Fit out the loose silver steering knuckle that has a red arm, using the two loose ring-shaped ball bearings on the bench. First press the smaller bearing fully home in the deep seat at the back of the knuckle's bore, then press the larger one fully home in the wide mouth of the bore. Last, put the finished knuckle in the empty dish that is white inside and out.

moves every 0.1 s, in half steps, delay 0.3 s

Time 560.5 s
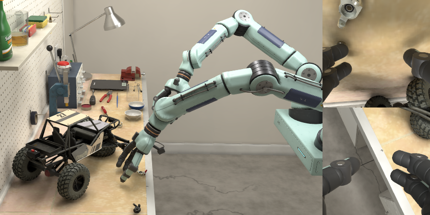C521 R511679695459579454412481544045t500465677i515532678m485533678e599592785 L474705620448585491511496401078t500551676i515450679m485451678e590609615

hold
hold
hold
hold
L500502497
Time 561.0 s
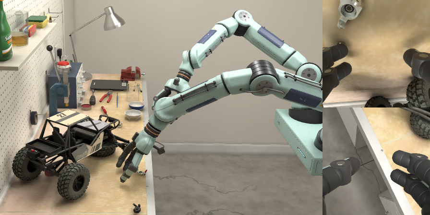C521 R511679695459579454412481544045t500465677i515532678m485533678e599592785 L474705620448585491511496401078t500551676i515450678m485451678e590609615

L502502493i500500501
L503502488
L506502481
L509504471
L513504463
L515504456
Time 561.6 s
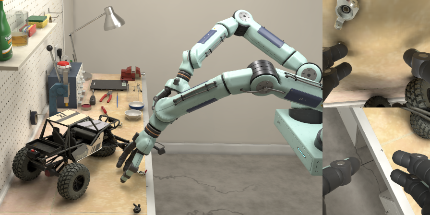C521 R511679695459579454412481544045t500465677i515532678m485533678e599592785 L474705618447585491511496401078t500551676i515450678m485451678e590608614

L517504452i500502500
L520504453
L527502455
L530502460i500503500
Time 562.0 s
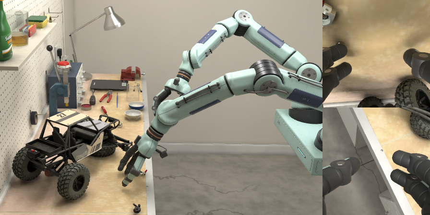C521 R511679695459579454412481544045t500465677i515532678m485533678e599593785 L477705610447585491511496401079t500551676i515449678m485451678e592606608

L537504465497498500500
L541504467497496500500
L542504469499496498500
L539504471
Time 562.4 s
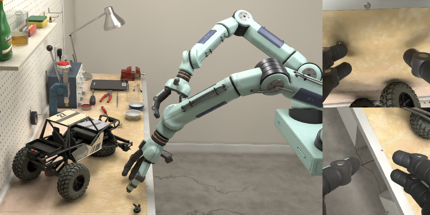C521 R511679695459579454412481544045t500465677i515532678m485533678e599593785 L482705601447584491511496401078t500551676i515450678m485451678e596602603

L530504477499498498500
L520502487
L509502496
L503504498
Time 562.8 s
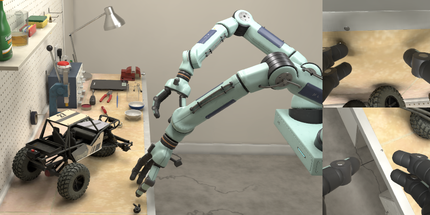C521 R511679695459579454412481544045t500465677i515532678m485533678e599593785 L490705595447584490513496401078t500551676i515450678m485451678e600596600

hold
hold
hold
hold
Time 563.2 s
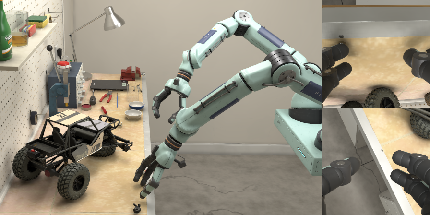C521 R511679695459579454412481544045t500465677i515532678m485533678e599592785 L492705594448585489514496401077t500551676i515452678m485451678e601595600

Li500499500
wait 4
Li500499500
hold
Li500498501
hold
hold
L500502500
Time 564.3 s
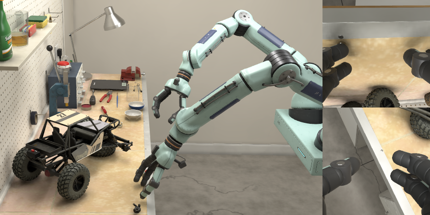C521 R511679695459579454412481544045t500465677i515532678m485533678e599592785 L492705594448585489514496401078t500551676i515451678m485451678e601595600

L500498500t500498500m500502500
L498492501t500495497m500505496
L498484501t500491492m500509491
L498476504502498499500t500490487m500510486
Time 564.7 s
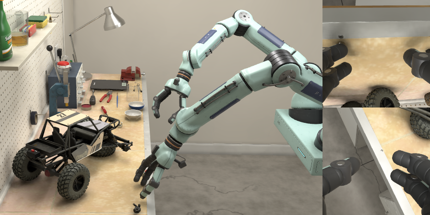C521 R511679695459579454412481544045t500465677i515532678m485533678e599592785 L492705594448585489514496401078t500551676i515449678m485451678e601595600

L499474506502498496500t500490485i500500499m500510486
L496480508504496492500t500490490m500509491
L497488512506496488500m500510496
L496494515506496485500m500510498
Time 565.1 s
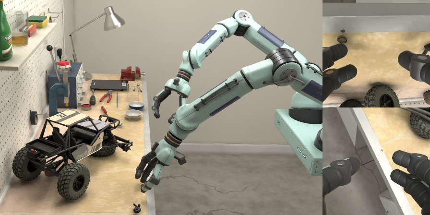C521 R511679695459579454412481544045t500465677i515532678m485533678e599592785 L492701595449585489514496401060t500539664i515449678m485464665e602594599

L495494516506494485500t500498499m500506499
L496496518509494486500t500498500m500506500
L498498517508494487500t500497500m500505500
L497500512506494488500t500497500
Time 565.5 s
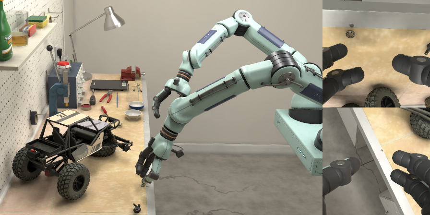C521 R511679695459579454412481544045t500465677i515532678m485533678e599592785 L491699598459591492518499402047t500532658i515449678m485475660e600597599

L497504512506496488500t500497500
L496506511506496488500
L497508510506496488500t500498500
L497508510504496489500
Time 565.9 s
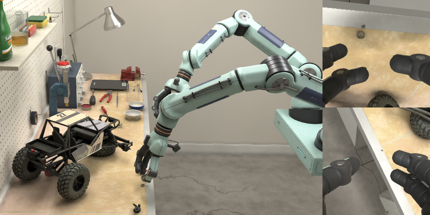C521 R511679695459579454412481544045t500465677i515532678m485533678e599592785 L491699601467594495522502402042t500529658i515449678m485479660e597602601

L497508510504496489500t500498500
L497508510504496489500t500495500
L497508510504494489500t500496500i500502501m500501500
L497508510504494489500t500498500m500500501
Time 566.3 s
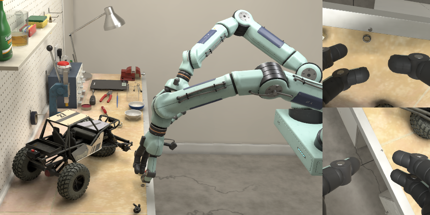C521 R511679695459579454412481544045t500465677i515532678m485533678e599592785 L490701603477597498525504403039t500526658i515449678m485479660e593609604

L499508508503496490500t500499500i500505499m500500501
L499506506501498492500i500507493m500499500
L498502504501498494500i500510488m500500499
Li500510484
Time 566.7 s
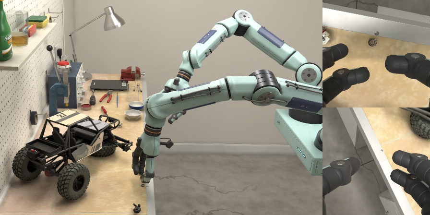C521 R511679695459579454412481544045t500465677i515532678m485533678e599592785 L490703605483599500529505404035t500523658i515452678m485479661e589617608

Li500510488
Lt500503500i500510493
Lt500505500i500510498
Li500511499
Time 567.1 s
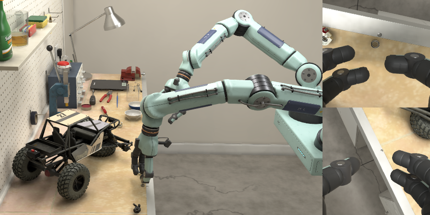C521 R511679695459579454412481544045t500465677i515532678m485533678e599592785 L490703606486599500530504405028t500522658i515465662m485480660e587620610

Lt500501500i500499500m500501500
Lt500498500i500497500
L501500502t500497500i500502500m500500501
Lt500499500i500502500m500500501
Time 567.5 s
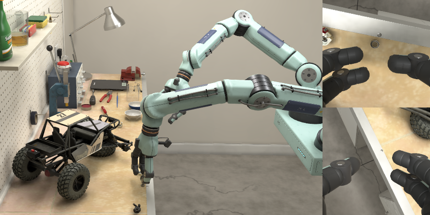C521 R511679695459579454412481544045t500465677i515532678m485533678e599592785 L490703606486599500530504405027t500527658i515476660m485480660e587620610

L500500500i500503500m500501500
Lt500498500i500501500m500500499
L500502500t500497500i500504500
L500502500t500499500i500501500
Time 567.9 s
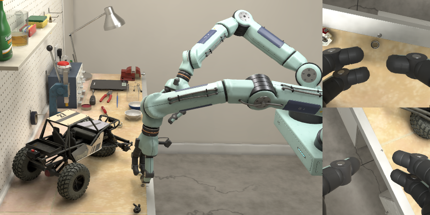C521 R511679695459579454412481544045t500465677i515532678m485533678e599592785 L490703606486599500530504405025t500525658i515475660m485480660e588620610

L500506500m500499500
L500508500i500500501
L500510503t500499500i500501500m500501500
L500510503m500501500
